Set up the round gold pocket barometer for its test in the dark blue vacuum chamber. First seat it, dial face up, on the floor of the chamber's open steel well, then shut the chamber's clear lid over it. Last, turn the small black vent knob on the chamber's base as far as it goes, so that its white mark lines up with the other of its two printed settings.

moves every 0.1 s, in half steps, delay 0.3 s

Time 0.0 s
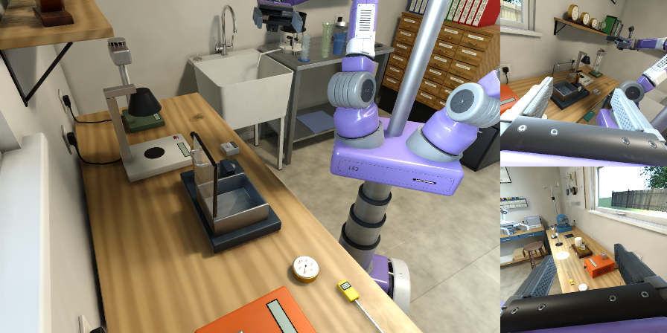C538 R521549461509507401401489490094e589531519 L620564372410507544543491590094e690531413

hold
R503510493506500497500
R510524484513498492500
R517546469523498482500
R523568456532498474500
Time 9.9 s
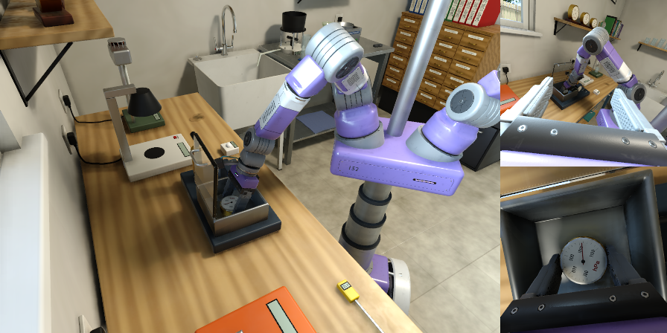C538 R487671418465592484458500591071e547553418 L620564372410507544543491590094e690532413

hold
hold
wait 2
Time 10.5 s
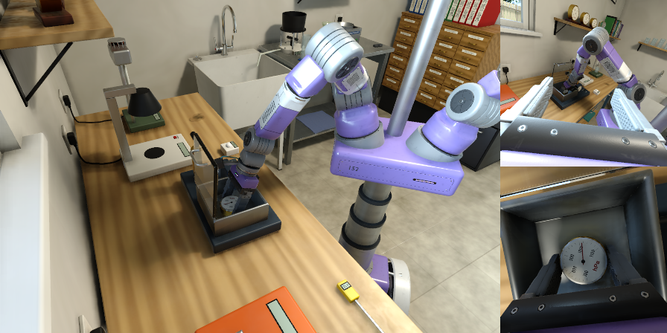C538 R487671418465592483458500591079e547553418 L620564372410507544543491590094e690532413

hold
R500482500
R502462502
R507436503
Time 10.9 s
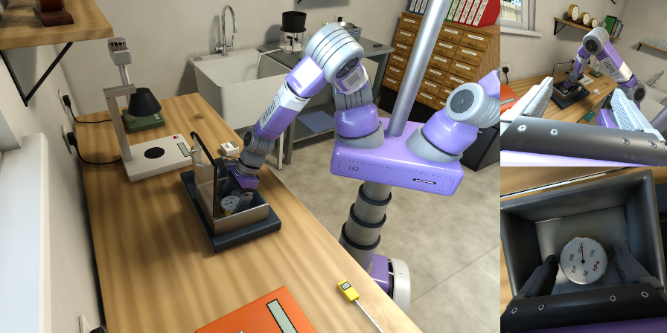C538 R487671418465592484458500591087e547553418 L620564372410507544543491590094e690532413

R509422505500500500508
R505428503e486426610
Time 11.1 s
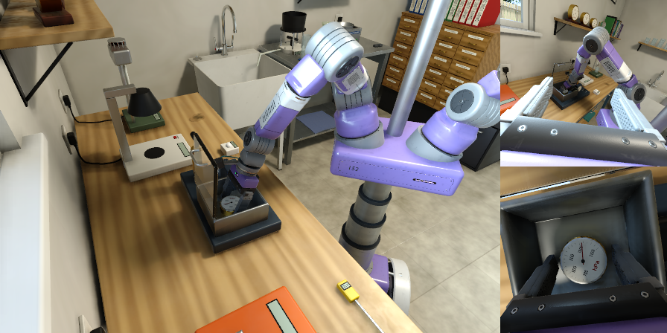C538 R487669418465592484458500591087e547552419 L620564372410507544543491590094e690532413

R500444502e512456557
R498452498e542480499
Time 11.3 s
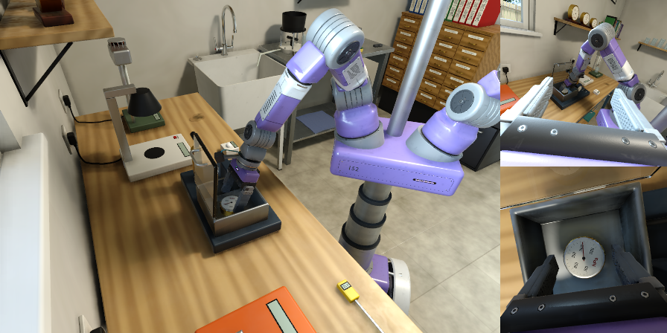C538 R488663418465592484458500591087e547545425 L620564372410507544543491590094e690532413

R502454498e559490474
R497438496500500500500e568490470
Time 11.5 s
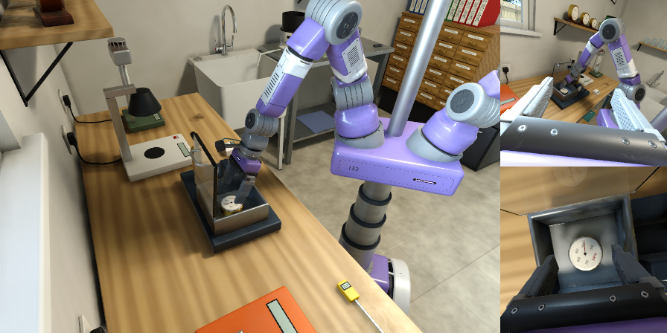C538 R489655419465592483458500591087e546536437 L620564372410507544543491590094e690531413

R491416497500500502500e580492470
R487402496e583496472
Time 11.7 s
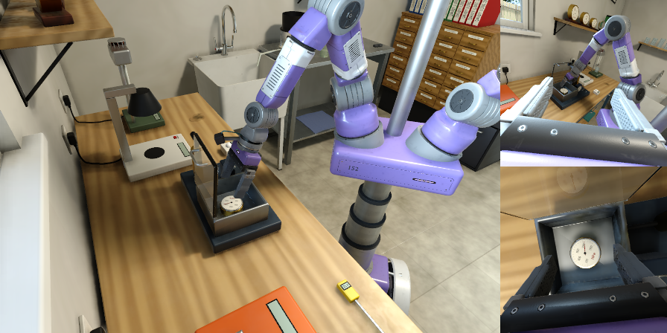C538 R488650419464592483458500591094e551534438 L620564372410507544543491590094e690532413

R485400494498500502500e571502476
R484400490498500502500e558502484
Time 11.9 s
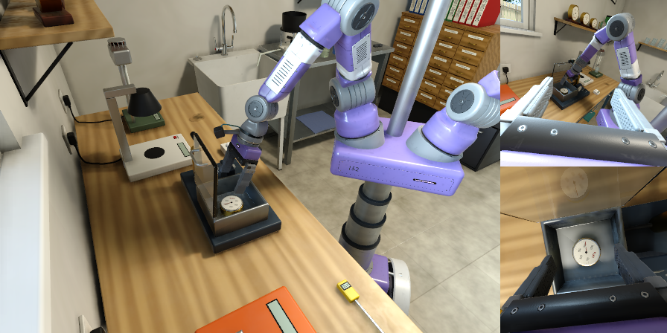C538 R488643418464592483458500591094e557533435 L620564372410507544543491590094e690531413

R484400490
R474406488500500502500
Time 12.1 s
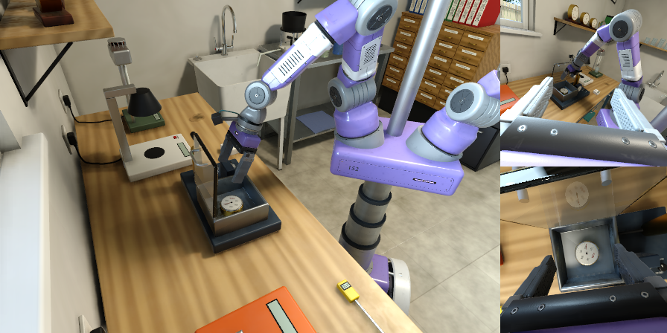C538 R487633418464592483457500591094e566532432 L620564372410507544543491590094e690531413

R458418481
R438446470500498502500
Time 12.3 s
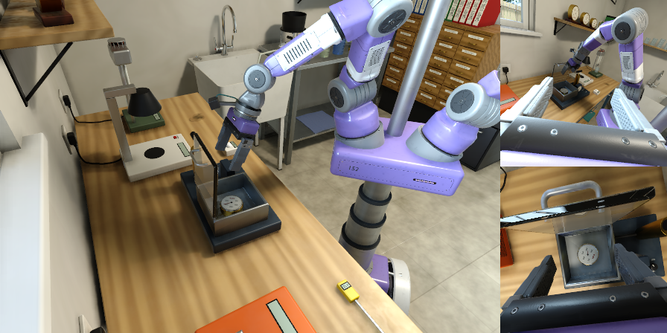C538 R485622417463591482458500591094e573532430 L620564372410507544543491590094e690532413

R423478464
R432514467
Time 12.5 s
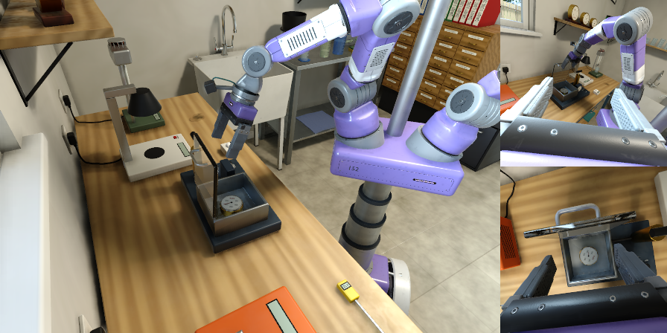C538 R483612416462591482458500591094e575532430 L620564372410507544543491590094e690532413

R451538476
R473546484
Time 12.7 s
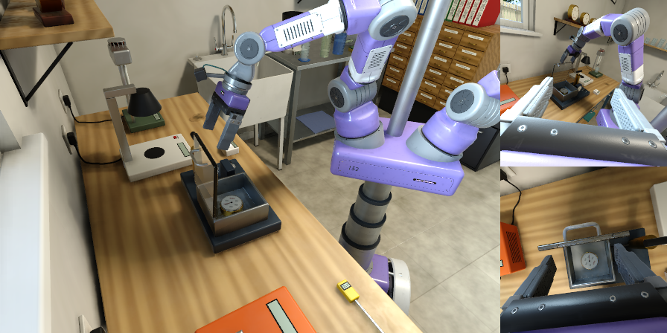C538 R475605412461591482457499590094e568535427 L620564372410507543543491590094e690532413

R487540492498500502500
R493526495
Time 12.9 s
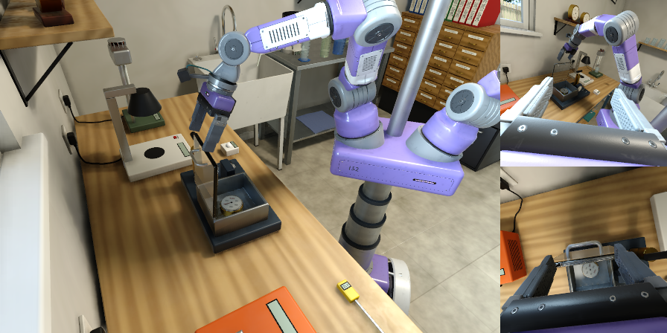C538 R469606410462591482457499590094e565537426 L620564372410507543543491590094e690532414

hold
hold
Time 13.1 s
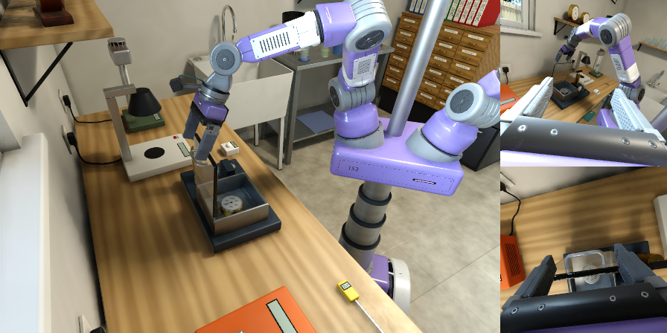C538 R466611408462591482457499590094e561539424 L620564372410507543543491590094e690532414

hold
R515504508
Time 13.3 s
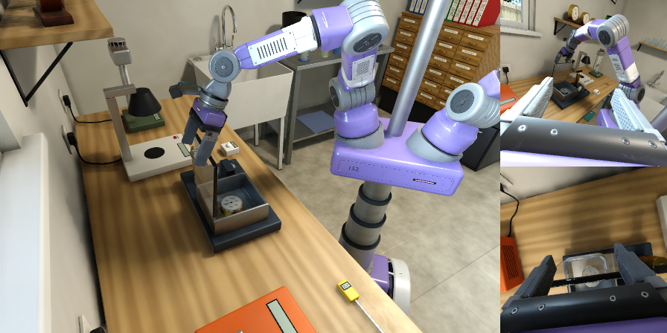C538 R465614408461590482457500590094e560540424 L620564372410507543543491590094e690532413

R531506515
R544508521500502498500
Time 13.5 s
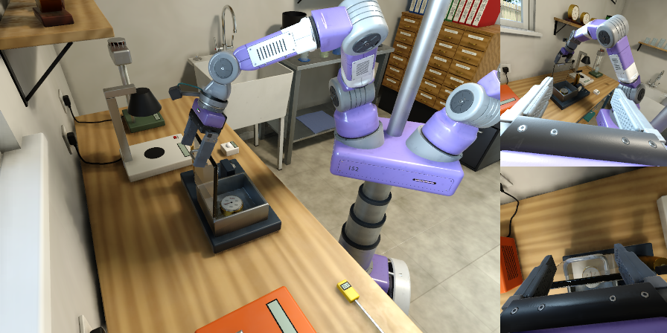C538 R465614408461590482457500590094e560540424 L620564372410507544543491590094e690532413

R553512526
R562520530
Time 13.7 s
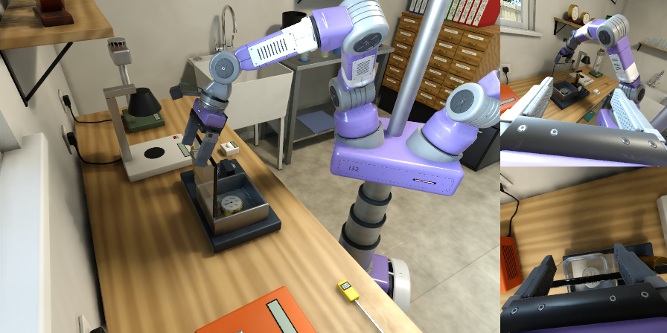C538 R466615408461590482457500590094e561539424 L620564372410507544543491590094e690532413

R568530533
R568542533
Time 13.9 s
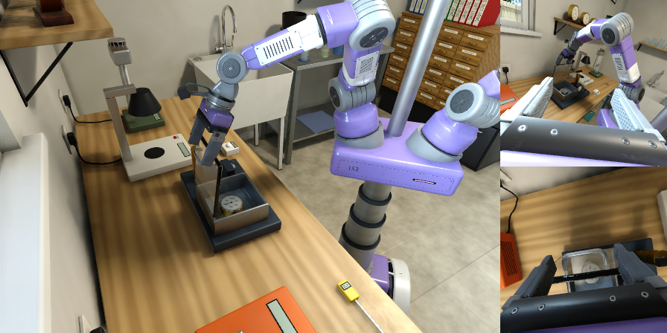C538 R470615410461590482458500591094e564537426 L620564372410507544543491590094e690532413

R566552532502500498500
R560560529
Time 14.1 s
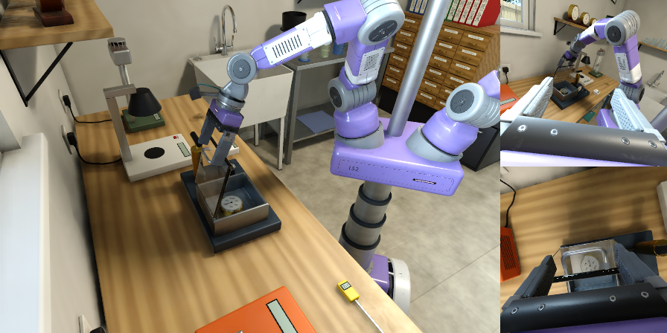C538 R477617413461590482458500591094e568535428 L620564372410507544543491590094e690532413

R551568526
R542572521500500498500
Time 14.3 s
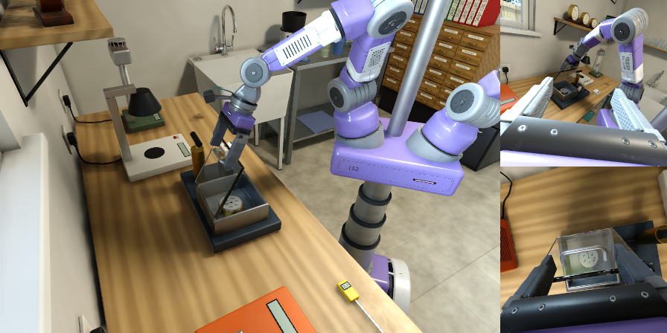C538 R484621417461590482458500591094e573532431 L620564372410507544543491590094e690532413

R531568517
R520554511502500498500
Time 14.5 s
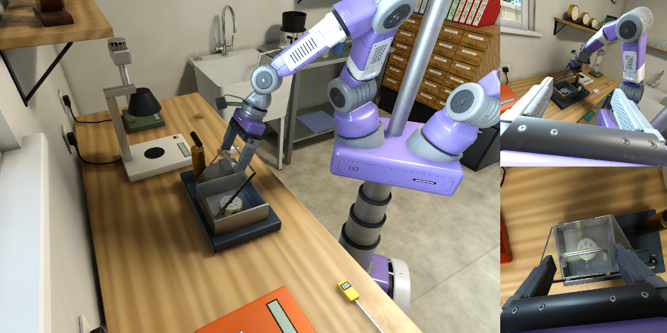C538 R491628420462591482458500591094e574530434 L620564372410507544543491590094e690532413

R513542508
R511536504502500498500
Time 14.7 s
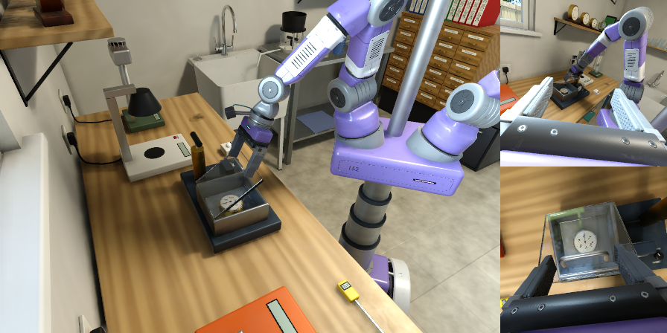C538 R496635422462591482458500591094e569528439 L620564372410507544543491590094e690532413

R507532505
R505532503
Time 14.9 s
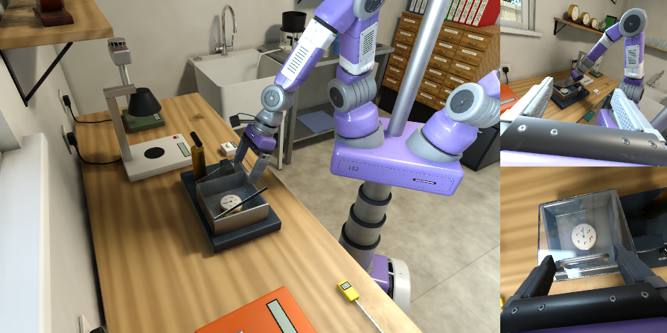C538 R498641423463591483458500591094e561526445 L620564372410507544543491590094e690532413

R502526500
R504520497
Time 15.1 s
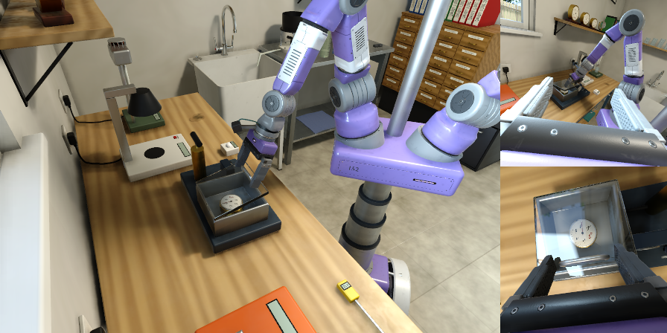C538 R499645424463592483458500591094e553527452 L620564372410507543543491590094e690532413

R504514497
R500510500
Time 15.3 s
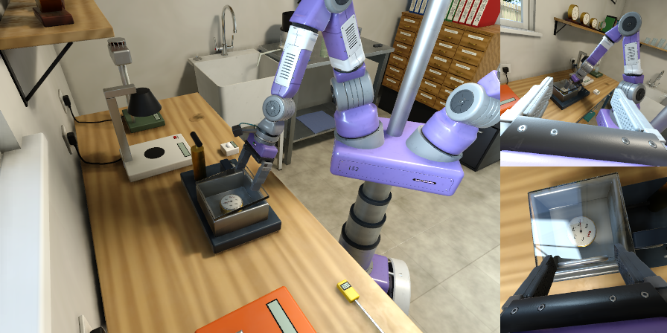C538 R499649424463592484458499591094e546528457 L620564372410507543543491590094e690532413

R500508500
R500506500
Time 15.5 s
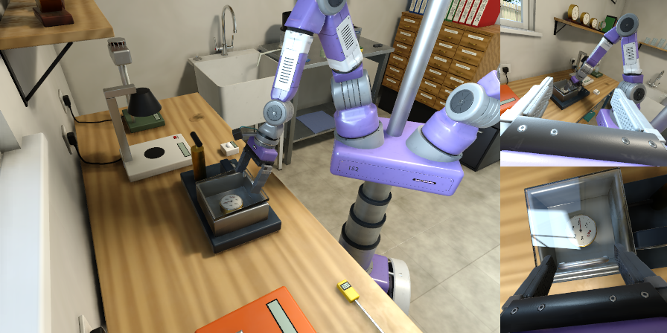C538 R500651424464592483458500591094e544529457 L620564372410507544543491590094e690532413

hold
R500504500
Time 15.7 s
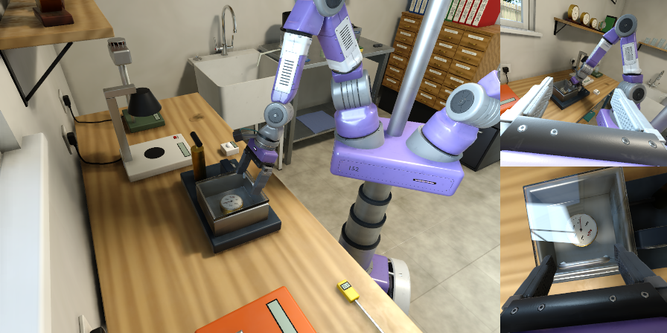C538 R500652424464592483458500591094e543530457 L620564372410507544543491590094e690532413

R500504500
R500504500
